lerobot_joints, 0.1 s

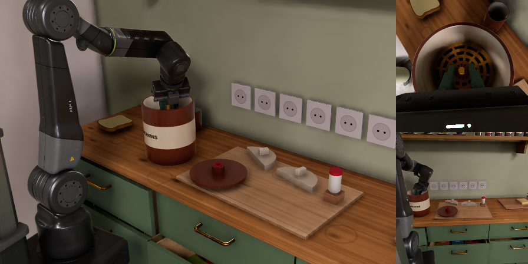R joints 12 14 90 32 63 107, 504 -43 164, 35 41 -84, 76 -65 0, 28. Torso joints 421. Camera -688 -934 718, 77 50 -40, 53 -85 -4
{"j1.pos": 11.9, "j2.pos": 14.1, "j3.pos": 89.7, "j4.pos": 31.7, "j5.pos": 63.4, "j6.pos": 107.4, "grip.pos": 26, "t1.pos": 420.7}

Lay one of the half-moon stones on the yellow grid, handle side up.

{"j1.pos": 11.8, "j2.pos": 12.9, "j3.pos": 87.2, "j4.pos": 30.4, "j5.pos": 66.6, "j6.pos": 109.2, "grip.pos": 26, "t1.pos": 420.7}
